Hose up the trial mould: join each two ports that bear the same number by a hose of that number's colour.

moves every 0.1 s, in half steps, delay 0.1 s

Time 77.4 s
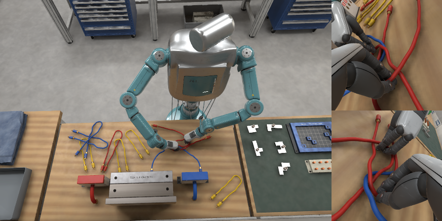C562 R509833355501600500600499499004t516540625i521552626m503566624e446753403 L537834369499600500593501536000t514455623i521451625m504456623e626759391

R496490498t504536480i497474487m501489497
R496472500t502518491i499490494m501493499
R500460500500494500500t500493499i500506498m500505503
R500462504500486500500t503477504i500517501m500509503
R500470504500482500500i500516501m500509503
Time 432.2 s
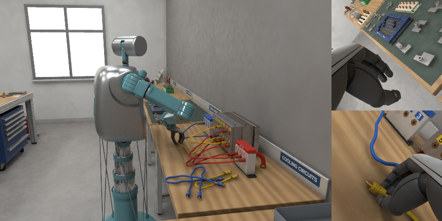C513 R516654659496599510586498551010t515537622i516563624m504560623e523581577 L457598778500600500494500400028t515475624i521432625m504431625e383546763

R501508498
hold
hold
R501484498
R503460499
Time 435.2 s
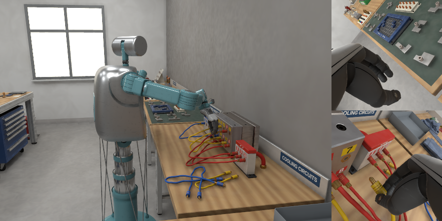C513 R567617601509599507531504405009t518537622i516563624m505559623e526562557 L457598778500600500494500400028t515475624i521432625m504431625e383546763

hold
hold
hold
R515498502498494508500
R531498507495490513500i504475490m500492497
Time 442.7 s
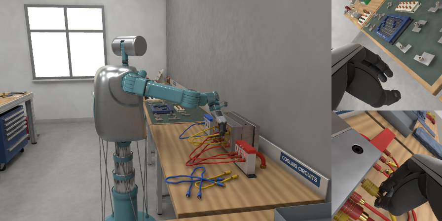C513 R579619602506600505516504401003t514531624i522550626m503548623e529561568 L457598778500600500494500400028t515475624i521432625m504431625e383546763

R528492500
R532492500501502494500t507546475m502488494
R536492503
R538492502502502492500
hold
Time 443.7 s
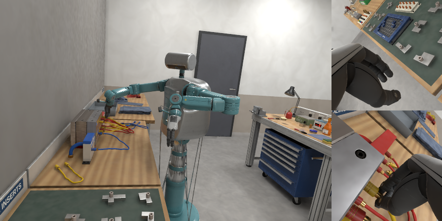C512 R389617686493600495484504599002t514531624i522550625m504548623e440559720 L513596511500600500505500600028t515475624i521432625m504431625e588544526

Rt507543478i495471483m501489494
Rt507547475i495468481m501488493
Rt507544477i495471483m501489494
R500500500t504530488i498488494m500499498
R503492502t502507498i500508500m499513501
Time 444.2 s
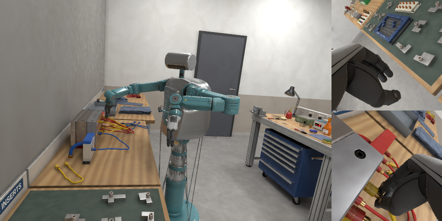C512 R389617686494600495485504599003t514531624i522550626m504549623e440558720 L513596511500600500505500600028t515475624i521432625m504431625e588544526

R514472504t501495500i499517500m500517501
R532452510502498501500t501492500i498518499m499519502e500466531
R560444520504498500500t499491500i499515499m500511501e503446546
R580452539507494500500t500495500i500505500e509434562
R582462566505488499500t500499500e526440588
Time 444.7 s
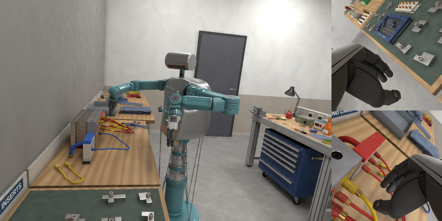C512 R400607690492600498482501598030t515524624i521570625m504569625e441549730 L513596511500600500505500600028t515475624i521432625m504431625e588544526

R579470590503482495500e544460608
R573476604501478494500i500499500m500499500e563478617
R567480610501476494500
R564480611500474496500
R564484611503474495500
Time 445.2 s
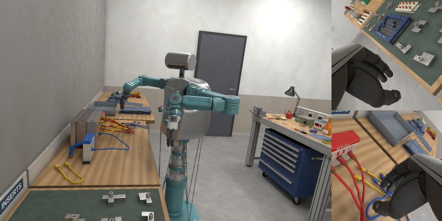C512 R419600717496600498463500593028t515525624i521569625m504568625e459542760 L513596511500600500505500600028t515475624i521432625m504431625e588544526

R564486611503476495500
R563488608502476497500
R560488606502476497500
R552488599502478497500
R538490581502484497500e621514528
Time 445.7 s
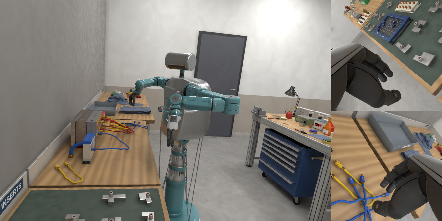C512 R435597745499600499443500582028t515525624i521569625m504568625e497544780 L513596511500600500505500600028t515475624i521432625m504431625e588544526

R523494556501490498500e579514512
R508498526501494498500
hold
hold
hold
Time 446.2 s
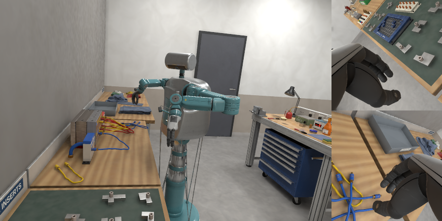C512 R438596752500600500439500579028t515525624i521569625m504568625e508546782 L513596511500600500505500600028t515475624i521432625m504431625e588544526

B500499499
B500494494
B500485486
B500475477
B499467468
B498459461
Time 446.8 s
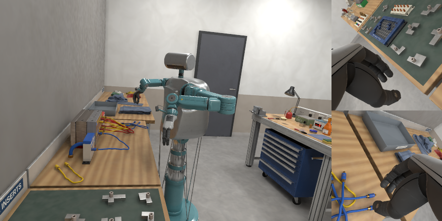C512 R441596764500600500443500582028t515525624i521569625m504568625e513546793 L504596520500600500510500599028t515475624i521432625m504431625e577544533

B498452455
B498446449
B497441444
B497436440
B496433437
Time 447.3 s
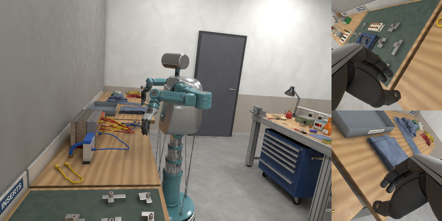C512 R458596809500600500460500591028t515525624i521569625m504568625e536546825 L473596557500600500529500596028t515475624i521432625m504431625e546544558

B496432435
B496431434
B496431434
B496433436
B496436439
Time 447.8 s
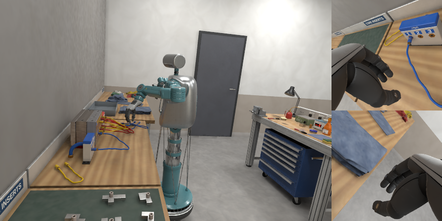C512 R492596862500600500483500599028t515525624i521569625m504568625e572546858 L445596614500600500551500586028t515475624i521432625m504431625e516544596

B497440443
B497445448
B498451453
B499458459
B499465467
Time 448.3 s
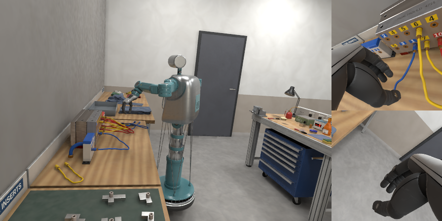C512 R530596898500600500504500600028t515525624i521569625m504568625e605546877 L434596664500600500568501574028t515475624i521432625m504431625e499544631

B499473475
B500482483
B500491491
hold
hold
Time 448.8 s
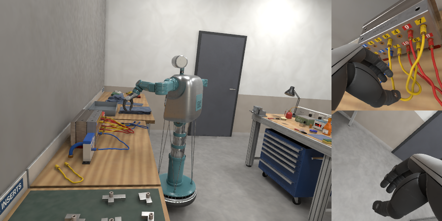C512 R544596908500600500511500599028t515525624i521569625m504568625e615546881 L432596682499600500573501569028t515475624i521432625m504431625e496544641

hold
hold
L499502506t500499500
L493512531500496500500i500501500m500501500
L486522562498490499500t501490498i500505499m500502500
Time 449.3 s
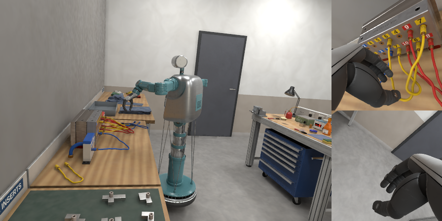C512 R544596908500600500511500599028t515525624i521569625m504568625e615546881 L432596682499600500572500569028t515474624i521432625m504431625e493544642

L478532594498484499500t500498500i500501500m500501500
L475536616498480499500t500496499i500502500m500501500
L474534624498480499500t501486496i500509498m500505499
L473530626498480499500t500501500i500499500m500500501
L474524629500480500500t501491498i500505499m500503499e386510635
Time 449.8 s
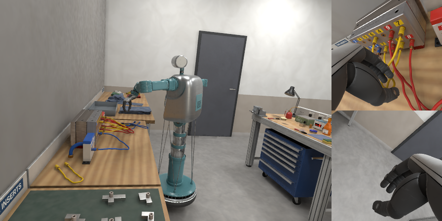C512 R544596908500600500511500599028t515525624i521569625m504568625e615546881 L426605710500600499561501579012t516463622i521438624m504435624e457546665

L473520633500480500500t499509503i500496502m500500501e405496639
L472518632500480500500t499507502e423478647
L474522629498480499500i500497501e441464656
L475532616500482500500e462476645
L478546599500484500500e481506621
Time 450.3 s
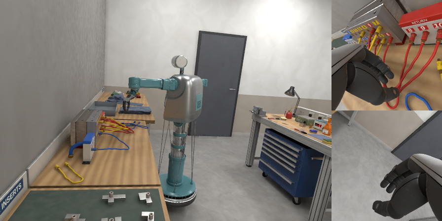C512 R544596908500600500511500599028t515525624i521569625m504568625e615546881 L419611743502600497545502589021t515471624i521435626m504435625e439541703

L483562579500488500500
L488572563502490501500
L490580548502494501500
L491582539502496501500
L492576528500496500500
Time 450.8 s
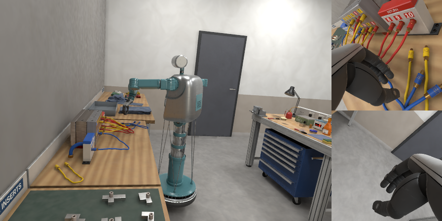C512 R544596908500600500511500599028t515525624i521569625m504568625e615546881 L416629761502600497536502593021t515471625i521435625m504435626e439554724

L496562519
L499534509
L501512503
hold
hold
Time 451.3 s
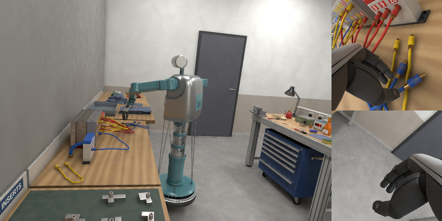C512 R544596908500600500511500599028t515525624i521569625m504568625e615546881 L415640765502600497534502594021t515471625i521435625m504435626e441559729

hold
hold
L498498499
hold
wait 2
L529494487502498501500t500501500i500499500m500498500e493488484
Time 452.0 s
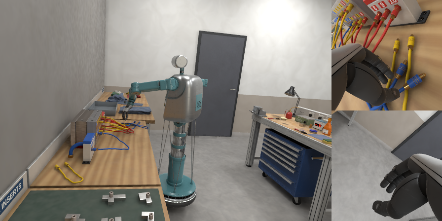C512 R544596908500600500511500599028t515525624i521569625m504568625e615546881 L415639765502600497534502594021t515471625i521435625m504435626e441559729

L559488472502496501500
L581486462502496501500
L588488462502496501500e498508450
L582494468e513560440
L563500473e525594438
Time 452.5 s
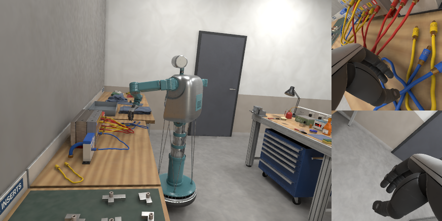C512 R544596908500600500511500599028t515525624i521569625m504568625e615546881 L434636757501600499532501595023t515472625i521434625m504433626e440562716

L536504479500496500500e523572458
L513502489e512530484
hold
hold
hold
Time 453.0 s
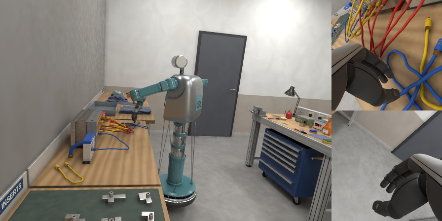C512 R544596908500600500511500599028t515525624i521569625m504568625e615546881 L439637754501600499530501595023t515472625i521434625m504433626e443571710

hold
hold
L503498499500514500500
L504494498500530500500
L507492497500540500500
L507490497501544498500
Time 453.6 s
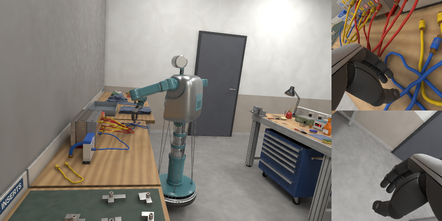C512 R544596908500600500511500599028t515525624i521569625m504568625e615546881 L439636754501600499547501588023t515472625i521434625m504433626e443569709

L509490496501546498500
L508490495500546500500
L509490496500546500500e495476481
L507490497500546500500
L507490497500546500500
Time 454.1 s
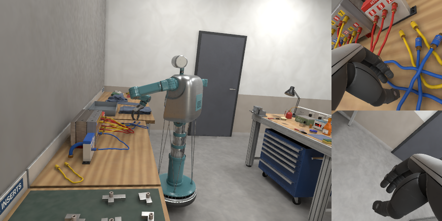C512 R544596908500600500511500599028t515525624i521569625m504568625e615546881 L441633753500600499579500561023t515472625i521434625m504433626e442564703

L508492495500546500500
L509490496500546500500
L508490498501546498500
L507490497501546498500e503472464
L507490497502546501500e505472461
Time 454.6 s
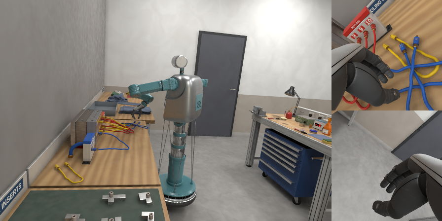C512 R544596908500600500511500599028t515525624i521569625m504568625e615546881 L443630752500600499597500523023t515472625i521434625m504433626e442559694

L509490496502546501500e509476459
L509492496500546500500e511476455
L507494497501546498500
L504494498501546498500
L503498499500544500500
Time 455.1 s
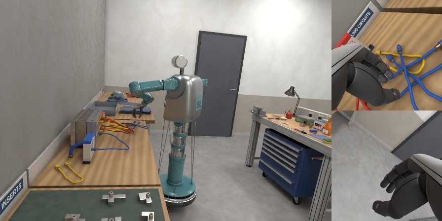C512 R544596908500600500511500599028t515525624i521569625m504568625e615546881 L445628751500600500598500481023t515472625i521434625m504433626e446553683

L503500499500544500500
L507504497501544498500e531498449
L508506495501542498500
L510510495502542501500
L510512495502542501500e530502462
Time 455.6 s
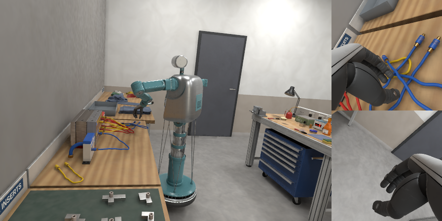C512 R544596908500600500511500599028t515525624i521569625m504568625e615546881 L447630750500600500583500444023t515472625i521434625m504433626e452551671

L510512495500542500500e528500461
L508512495501542498500
L507510497501542498500
L507510497500542500500e518500483
L507512497500542500500
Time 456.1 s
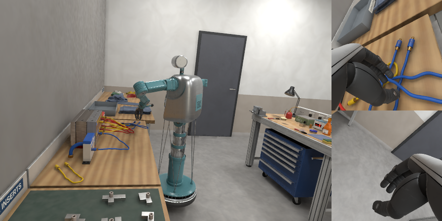C512 R544596908500600500511500599028t515525624i521569625m504568625e615546881 L449632749500600500556500417023t515472625i521434625m504433626e458551664

L507512497500542500500
L507512497500542500500e502494497
L508512498501542498500e501498498
L508512495501542498500e499500502
L507512497500542500500e492498509
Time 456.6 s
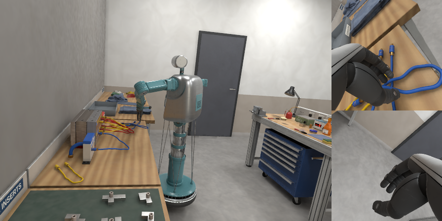C512 R544596908500600500511500599028t515525624i521569625m504568625e615546881 L451636748501600500521500402023t515472625i521434625m504433626e459550663

L507512497500544500500e488496512
L507512497500544500500e487498513
L507512497500542500500e490508513
L508512498500540500500
L508522498500532500500
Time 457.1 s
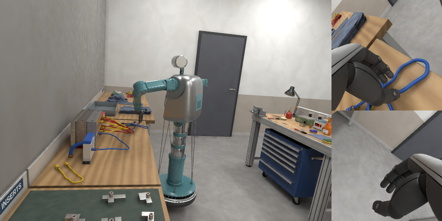C512 R544596908500600500511500599028t515525624i521569625m504568625e615546881 L453639748501600500483500401023t515472625i521434625m504433626e456550666

L504530500500524500500
L503540499500514500500
L501544498
L501544498
L500538500t501496500i500503500m500503500
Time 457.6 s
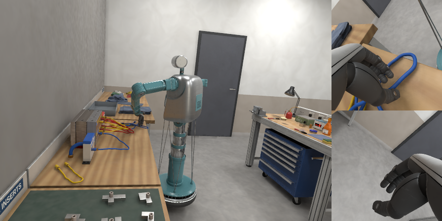C512 R544596908500600500511500599028t515525624i521569625m504568625e615546881 L454649747501600500472500404023t515472625i521434625m504433626e453555671

L500524500t501494500i500505500m500506500
Li500505500
Lt500494500i500506500m500506500
Lt500493500i500506500m500506500
Lt500493499i500506500m500506500
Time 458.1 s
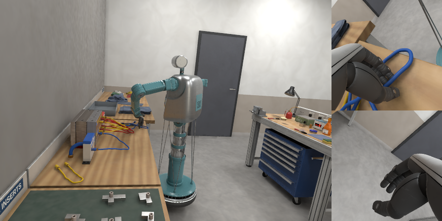C512 R544596908500600500511500599028t515525624i521569625m504568625e615546881 L453652747500600500472500404013t515469626i521441626m504441626e453557672

Lt500491499i500506500m500506500
Lt500491499i500506500m500506500
Lt500492499i500507499m500506499
Lt500490499i500508498m500506499
Lt501486496i499509497m500503498
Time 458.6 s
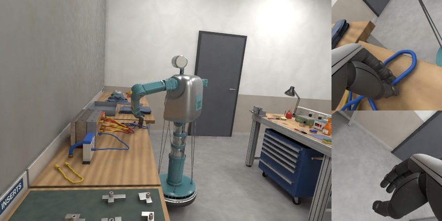C512 R544596908500600500511500599028t515525624i521569625m504568625e615546881 L453651747500600500472500404004t515466626i522446627m504448626e453557672

Lt503470488i498519492m501509495
Lt505457478i496528486m501514492
Lt507454474i498531483m501516491
Lt507455475
hold
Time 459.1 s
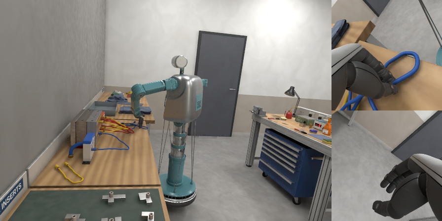C512 R544596908500600500511500599028t515525624i521569625m504568625e615546881 L453652747500600500472500404000t515462625i521450625m506448626e453557672

hold
Li497528485
hold
L500492500501498498500
L496468500499494497500
L493444500499488495500
L490432501498486492500e512466477
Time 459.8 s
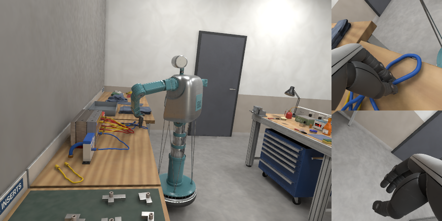C512 R544596908500600500511500599028t515525624i521569625m504568625e615546881 L453647747502600500475500403000t515463625i521451625m505449626e454554669

L490428501498486492500e512466479
L490428501498486492500
L490430501500484493500
L490430501500484493500
L488428500500486493500
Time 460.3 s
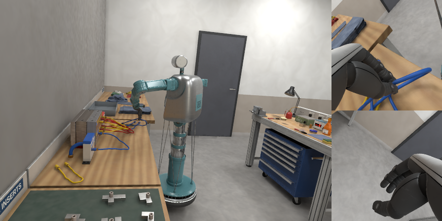C512 R544596908500600500511500599028t515525624i521569625m504568625e615546881 L450629748509600499489500401000t515463625i521451625m505449626e458547663

L488428500500486493500
L490428501500484493500
L491430499498482492500
L491428499498482492500
L488426500499480495500
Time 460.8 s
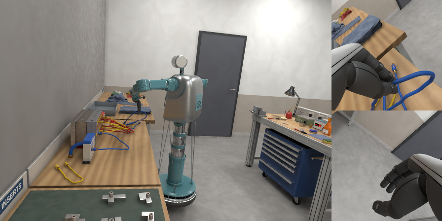C512 R544596908500600500511500599028t515525624i521569625m504568625e615546881 L448610748516599500504500400000t515463625i521451625m505449626e463543658

L488422500498476496500
L487416499496472495500
L487412499494470494500
L487412499494468494500
L488412497494468494500
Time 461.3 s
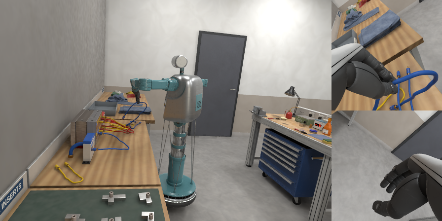C512 R544596908500600500511500599028t515525624i521569625m504568625e615546881 L445588747520598501527496404000t515463625i521451625m505449626e466540656

L488412497494466494500e500474504
L488410497494466494500e496470507
L487412499495466492500e492470509
L487412499497468493500e490470513
L487410499497468493500e490462517
